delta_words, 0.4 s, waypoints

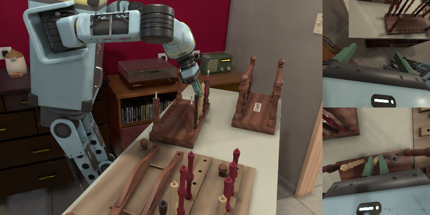R 165 414 1033, 40 90 -14, -30 -1 -95, 16. L -32 290 1530, 52 76 -38, -59 0 -81, 110. Base. Camera 585, 1 42 91, 100 -2 0

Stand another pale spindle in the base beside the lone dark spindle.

R near 2 tipaway 0 open 13 L right 2 up 2 B499500500
